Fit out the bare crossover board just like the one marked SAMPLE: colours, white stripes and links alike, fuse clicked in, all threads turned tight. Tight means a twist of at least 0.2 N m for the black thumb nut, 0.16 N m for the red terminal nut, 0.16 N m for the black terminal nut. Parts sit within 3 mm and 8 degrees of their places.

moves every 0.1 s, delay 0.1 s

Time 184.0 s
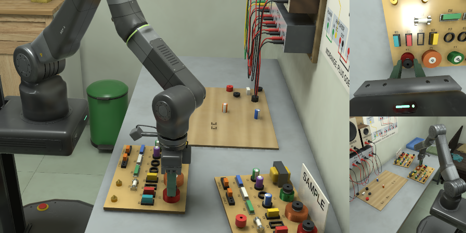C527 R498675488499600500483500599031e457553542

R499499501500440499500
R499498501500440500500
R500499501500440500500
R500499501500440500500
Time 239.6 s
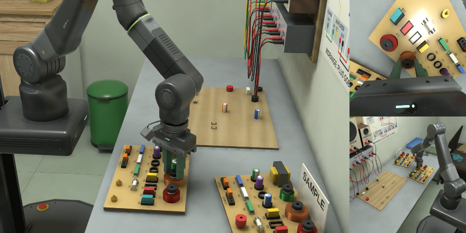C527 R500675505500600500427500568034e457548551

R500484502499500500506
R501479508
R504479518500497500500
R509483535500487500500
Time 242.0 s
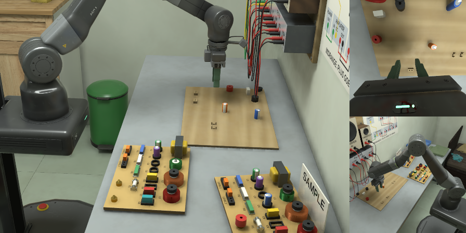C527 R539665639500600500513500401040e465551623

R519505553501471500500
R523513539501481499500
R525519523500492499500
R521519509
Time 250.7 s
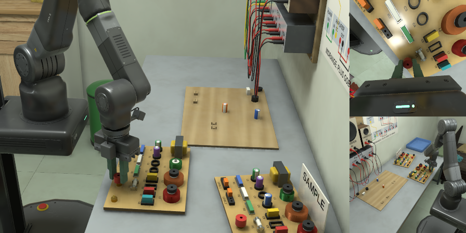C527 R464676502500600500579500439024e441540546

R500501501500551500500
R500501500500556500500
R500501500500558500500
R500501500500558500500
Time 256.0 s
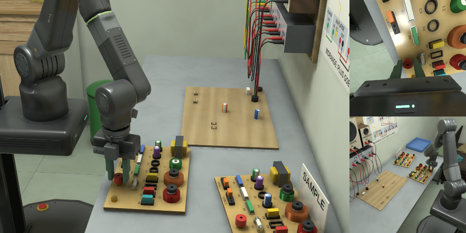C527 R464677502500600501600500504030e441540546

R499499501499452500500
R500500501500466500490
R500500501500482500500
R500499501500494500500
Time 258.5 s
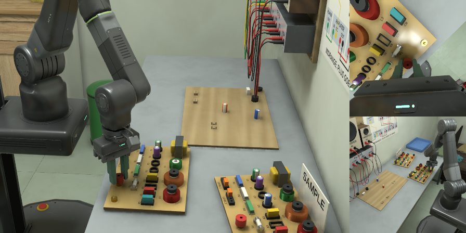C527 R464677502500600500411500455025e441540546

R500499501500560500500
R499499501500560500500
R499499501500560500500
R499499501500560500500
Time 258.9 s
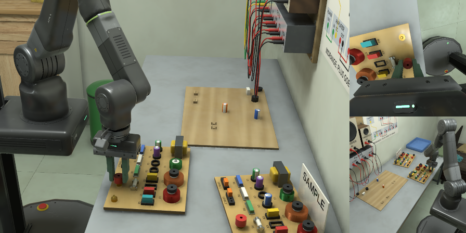C527 R464677502500600500409500541025e441540546

R500499501500560500500
R500499501500560500500
R500499501500560500500
R500499501500560500500
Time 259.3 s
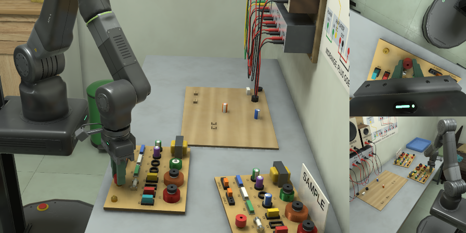C527 R464677502500600500474500597025e442540546

R500499501500558500500
R500499501500548500500
R500499501500535500510
R500499501500519500506
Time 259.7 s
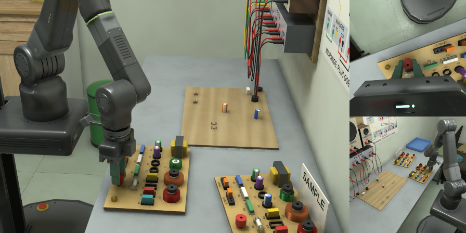C527 R464677502500600500546500589025e442540546

hold
hold
hold
hold
hold
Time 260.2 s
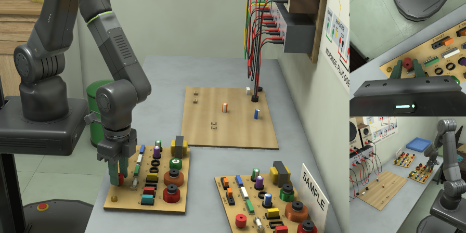C527 R464677502500600500548500588031e442540546

hold
R499500501500488499500
R499500501500474499500
R499499501500459500500
R499499501500447500500
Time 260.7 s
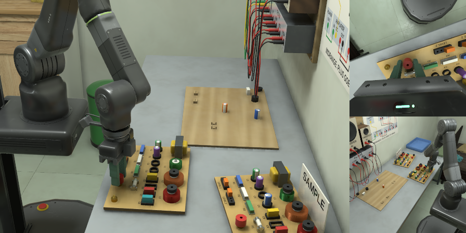C527 R464677502500600500504500600031e442540546

R500499501500441500500
R500499501500440500500
R500499501500440500500
R499499501500440500500
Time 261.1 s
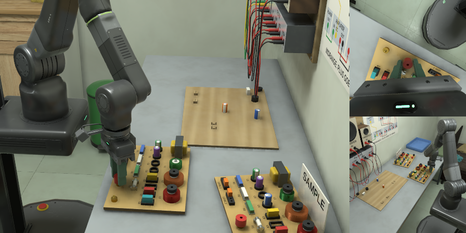C527 R464677502500600500433500574031e442540546

R499499501500440500500
R499499501500441500500
R500499501500441500500
R500500501500440500500
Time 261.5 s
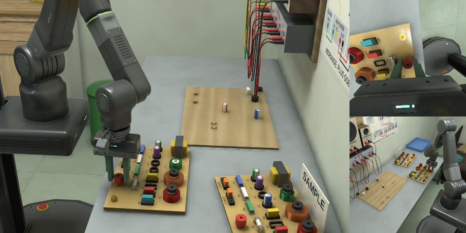C527 R464677502500600500400500495031e442540546

R499500501500440500500
R499499501500440500500
R499499501500440500500
R500499501500441500500
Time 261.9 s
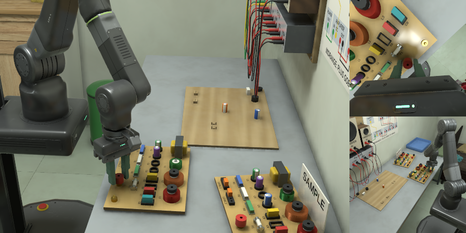C527 R464677502500600500450500413031e442540546

R500499501500441500500
R500499501500440500500
R499499501500440500500
R499499501500440500500
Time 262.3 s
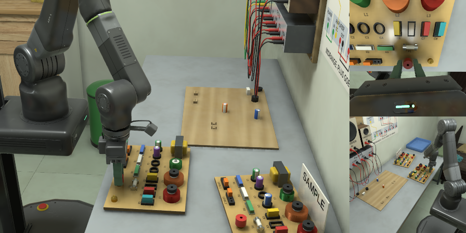C527 R464677502500600500525500403031e442540546

R499499500500440500500
R500500500500440500500
R500500501500441499500
R500499501500441499500
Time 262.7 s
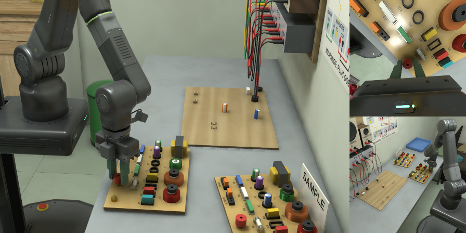C527 R464677502500600500595500468031e442540546

R499499501500440500500
R499499501500442500500
R499499501500453500500
R499499501500466500490
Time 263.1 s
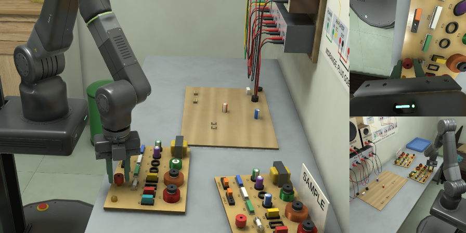C527 R464677502500600500593500537031e442540546

R500499501500481500500
hold
hold
hold
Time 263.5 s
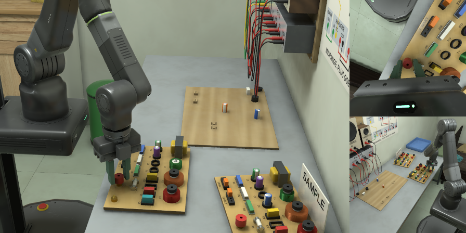C527 R464677502500600501585500552025e442540546

hold
R499500501499502500500
R499500501499512500500
R499500501500526500500
R499500501500541500500
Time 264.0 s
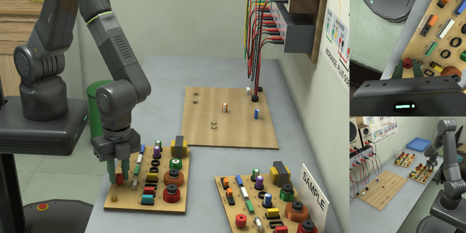C527 R464677502500600500591500541025e442540546

R499500501500553500500
R499500501500559500500
R500500501500560500500
R500500501500559500500
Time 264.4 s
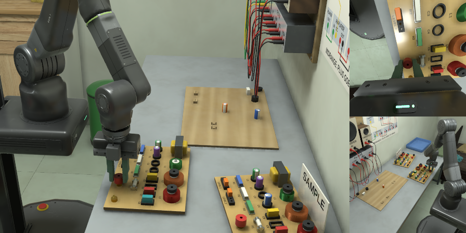C527 R464677502500600500589500454025e441540546

R500500501500559500500
R500500501500560500500
R500500501500560500500
R500500501500560500500
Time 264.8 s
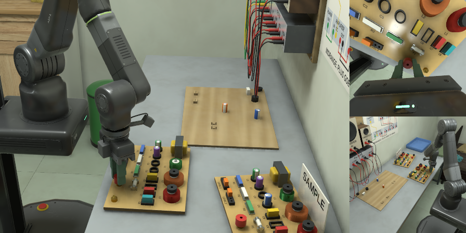C527 R464677502500600500521500402025e441540546

R500500501500560500500
R500500501500560500500
R500500501500560500500
R500500501500560500500
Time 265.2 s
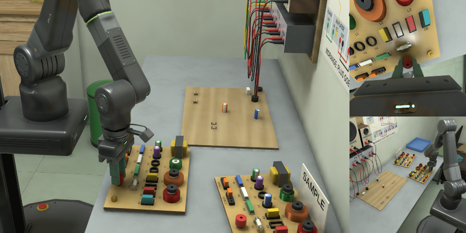C527 R464677502500600500447500415025e441540546

R500500501500560500500
R500500501500559500500
R500500500500559500500
R500500500500560500500
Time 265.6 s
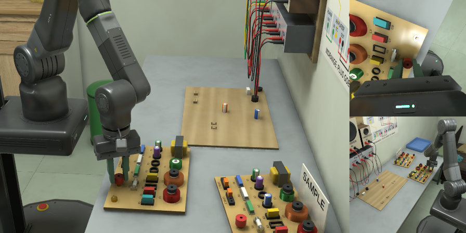C527 R464677502500600500400500498025e442540546

R499500500500560500500
R499500500500560500500
R499500501500560500500
R499500501500560500500
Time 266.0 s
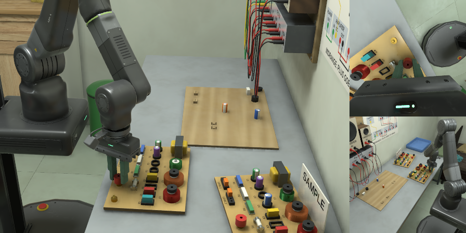C527 R464677502500600500436500577025e442540546

R499500501500560500500
R499500501500560500500
R499500501500558500500
R499500501500547500500
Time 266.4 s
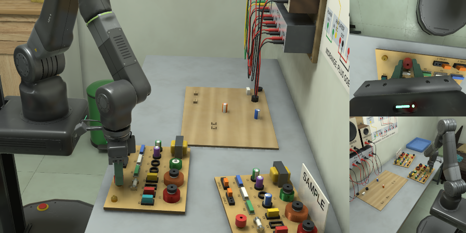C527 R464677502500600500508500600025e442540546

R499500501500534500510
R499500501500519500506
hold
hold
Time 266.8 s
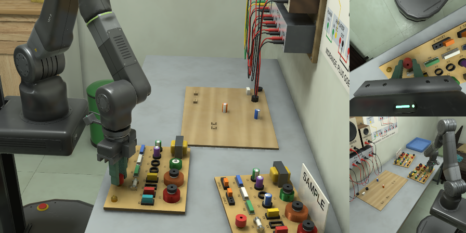C527 R464677502500600500549500587035e442540546

hold
hold
hold
hold
R500499501500488500500
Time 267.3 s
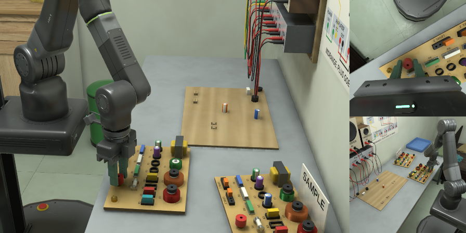C527 R464677502500600500548500588031e442540546

R500499501500473500500
R499499501500458500500
R499499501500447500500
R499499501500442500500
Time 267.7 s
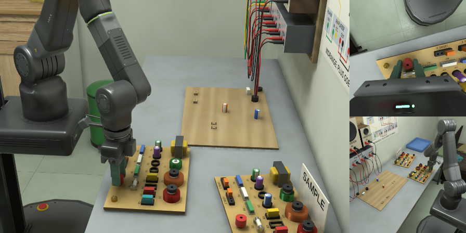C527 R464677502500600500504500600031e442540546

R500499501500440500500
R500499501500440500500
R500499501500440500500
R499500501500440500500
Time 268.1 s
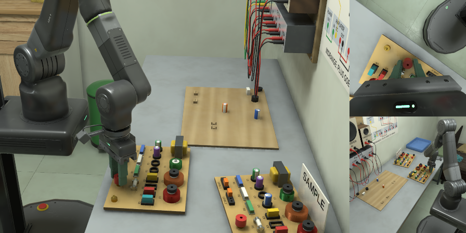C527 R464677502500600500425500566031e442540546

R499500501500441500500
R499499501500441500500
R499499501500440500500
R499499501500440500500
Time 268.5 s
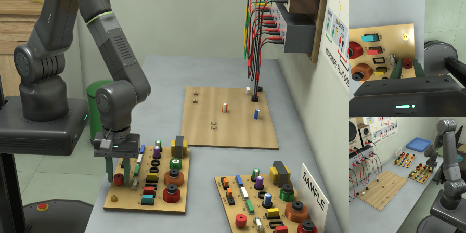C527 R464677502500600500401500484031e442540546

R500499501500440500500
R500499501500440500500
R500499501500440500500
R499499501500441500500
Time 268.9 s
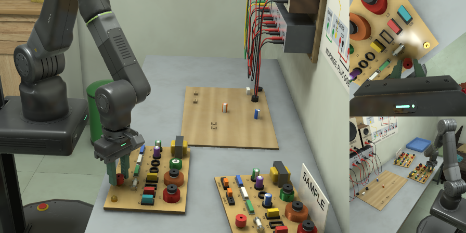C527 R464677502500600500460500408031e442540546

R499499501500441500500
R499499500500440500500
R500499500500440500500
R500499501499440500500
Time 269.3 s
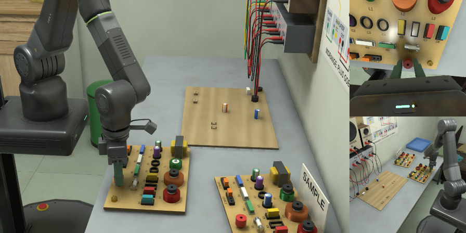C527 R464677502500600501545500411031e442540546

R500499501499440500500
R499499501500441500500
R499500501500441500500
R499500501500440500500
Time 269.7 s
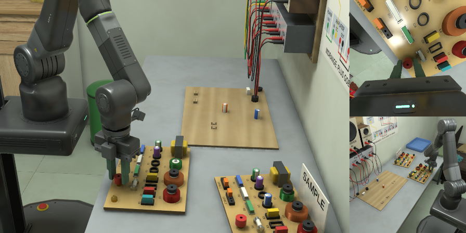C527 R464677502500600500595500468031e442540546

R500499501500442500500
R500499501500453500500
R500499501500466499490
R499499501500481499500
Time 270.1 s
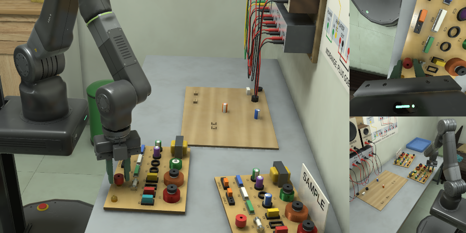C527 R464677502500600500588500547031e442540546

hold
hold
R499499501500502500500
R499499501500512500500
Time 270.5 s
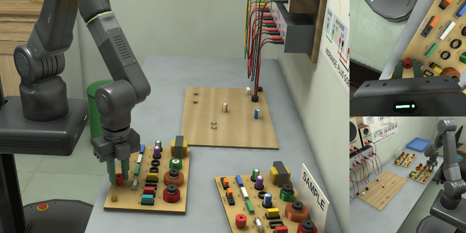C527 R464677502500600500586500552025e441540546

R499499501500526500500
R499499501500542500500
R499499501500553500500
R499499501500558501500
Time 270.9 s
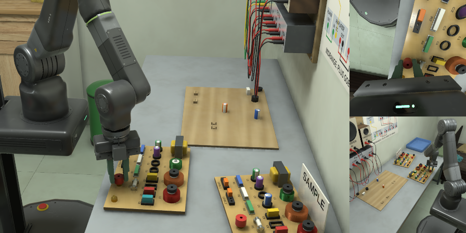C527 R464677502500600500600499508025e441540546

R500499501500560501500
R500499501500560500500
R500499501500559500500
R499499501500560500500
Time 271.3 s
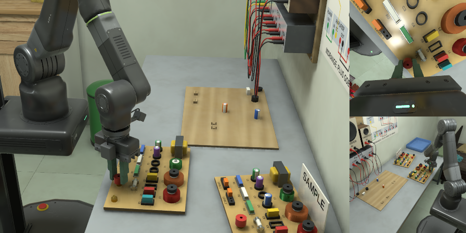C527 R464677502500600500569500428025e442540546

R500499501500560500500
R500499501500560500500
R500499501500560500500
R500499501500560500500
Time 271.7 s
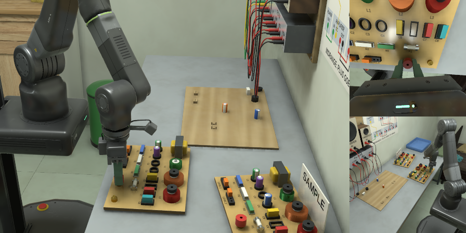C527 R464677502500600500477500403025e442540546

R500499501500559500500
R500499501500559500500
R499499501500560500500
R499499501500560500500
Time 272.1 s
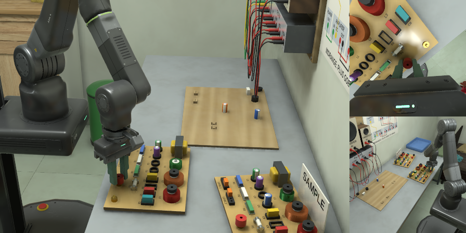C527 R464677502500600500410500456025e442540546

R499499501500560500500
R500499501500560500500
R500500501500560500500
R499500501500560500500
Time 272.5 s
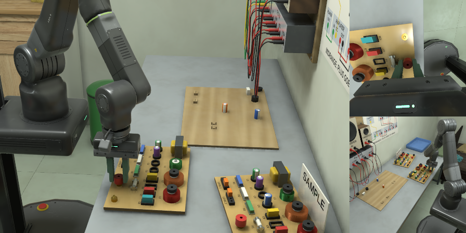C527 R464677502500600500409500542025e442540546

R499500501500560500500
R499500501500560500500
R499500501500560500500
R499500501500559500500
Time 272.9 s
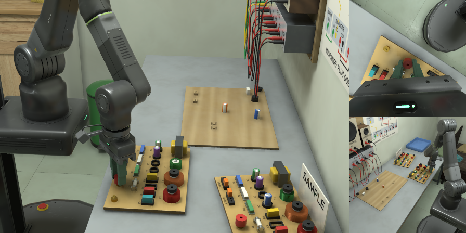C527 R464677502500600500465500594025e442540546

R499500501500557500500
R499500501500548500500
R499500501500535500510
R499500501500519500506
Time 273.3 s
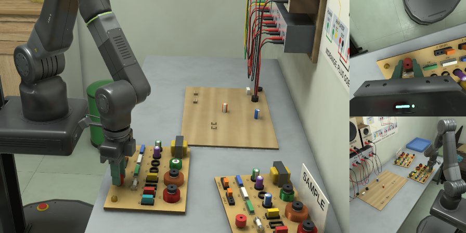C527 R464677502500600500539500592025e442540546

hold
hold
hold
R500499501
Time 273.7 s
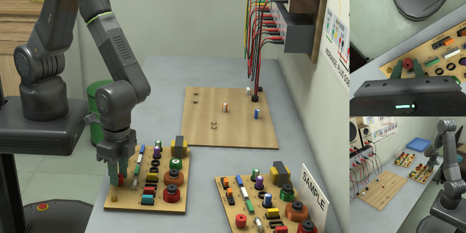C527 R464678502500600500548500587031e442540546

hold
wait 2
R500499501500488500500
R499499501500474500500
R499499501500459500500
